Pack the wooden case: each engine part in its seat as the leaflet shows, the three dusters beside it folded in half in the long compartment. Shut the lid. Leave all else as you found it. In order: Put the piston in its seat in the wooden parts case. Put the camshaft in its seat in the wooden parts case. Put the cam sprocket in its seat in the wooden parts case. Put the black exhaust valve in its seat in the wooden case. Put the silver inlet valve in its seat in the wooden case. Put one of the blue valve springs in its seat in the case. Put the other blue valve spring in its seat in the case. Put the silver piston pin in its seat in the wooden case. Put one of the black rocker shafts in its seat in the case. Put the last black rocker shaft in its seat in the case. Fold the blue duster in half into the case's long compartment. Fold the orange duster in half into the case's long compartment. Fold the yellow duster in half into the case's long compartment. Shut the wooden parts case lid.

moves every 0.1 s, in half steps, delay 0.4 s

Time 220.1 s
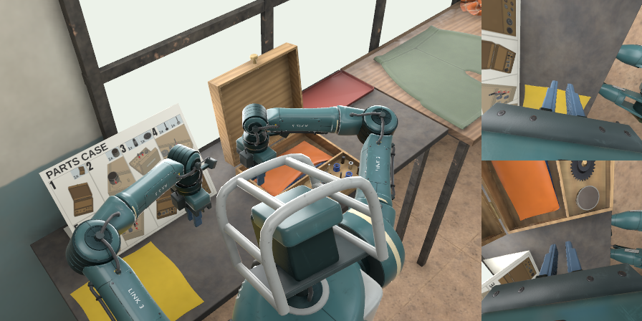C544 R501746484500600500563500422017e575698479 L458746449500600500563500423018e424682383

R485502486500500500503 L485502486500500500503
R471502473 L469502473
R456504461500500500504 L456504461
R444504449 L444504451
R439506444 L437504446500500500505
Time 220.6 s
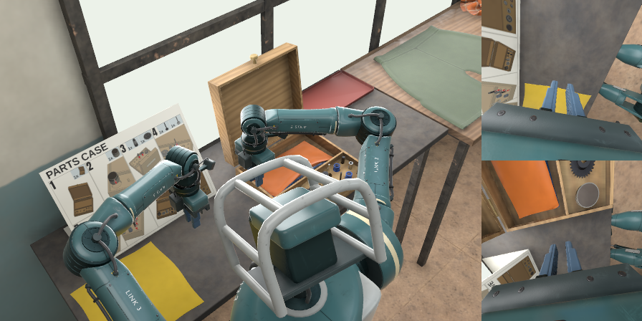C544 R500746483500600500563500422017e574698479 L457746448500600500563500422018e423682382

R435506443 L435504443
R435506443500500500505e426484495 L435506443e459500432
R434506441e425482491 L435506443
R436506440500498500503 L437504442498498500505
R435506443 L436506440
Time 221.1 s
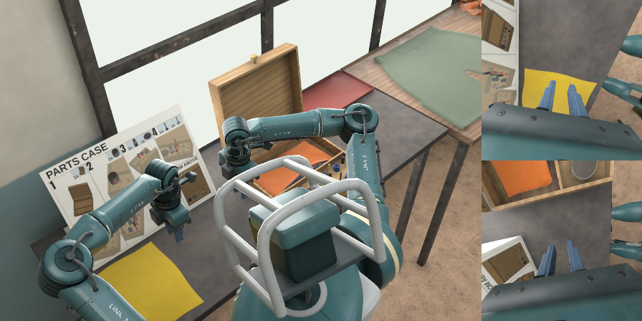C544 R490747474500600500563500422023e562696480 L447747439500600501563500422025e413682371

R435506443500500502503 L434506441500500500503
R436506440 L435504443500500500500
R436506440 L435504443498500500503
R435504443 L435506443e485512431
R435504443498498500505 L435506443
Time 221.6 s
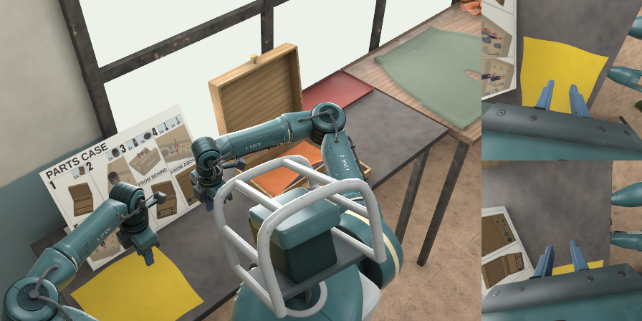C544 R470749457501600500564500423031e542693478 L428749422500600500564500423031e403683353

R437506444 L439504444
R444506449 L444504449500498500503
R454504460 L454504460
R466502470e466492472 L466502470
R481502483e483494483 L481500483
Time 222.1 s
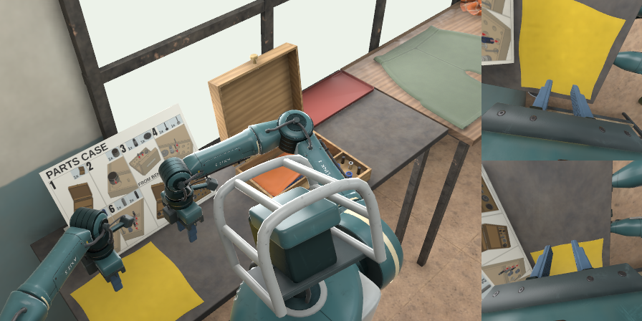C544 R455750443500600500564500423038e522693471 L413750408500600500564500423037e397688334

R493500493 L491500494
hold
hold
R500500500
hold
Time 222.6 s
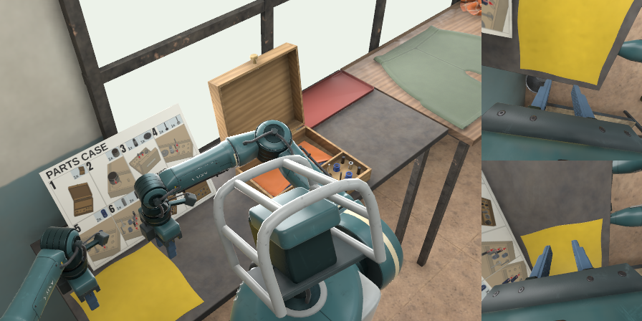C544 R442751432500600500564500423039e510693463 L400751397501600500564500423040e396692322

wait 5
R500508500 L500508498
R500516500 L500516500
R500532502 L500532500e498502502
R500544502 L502544500500500502500
R500556502 L502556500
R500564502502498500500 L500564500
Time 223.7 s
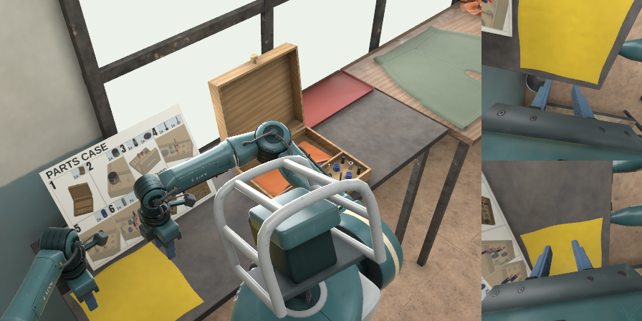C544 R442752432500600500564500423039e510693463 L400752397500600500564500423040e396693322

R500564502 L500564502500498500500
R500558502 L502558502
R500546502 L502546500
R500534502 L500536500
R500520500 L500520500
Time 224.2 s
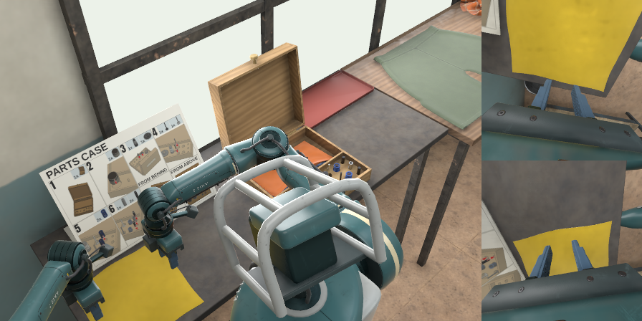C544 R442764432500600500565500424039e509699464 L400764397499600500564500423040e395696323

R500510500 L500508500
hold
hold
L500500500
hold
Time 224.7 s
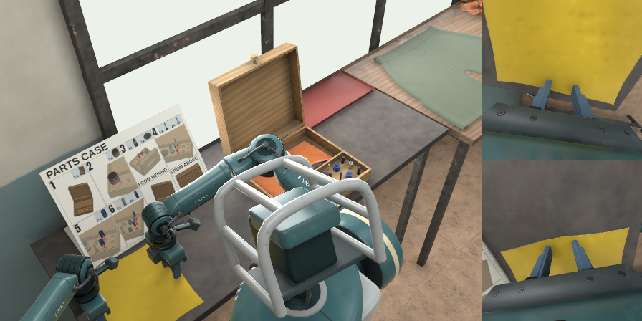C544 R442775433500600500565500424039e508704464 L400775397499600500565500424040e394700325

hold
R500502500 L500504500
R500504500 L500506500
R500506500 L500506500
R500506500 L500506500
R500506500 L500506500
R500506500 L500506500
R500508500 L500506500
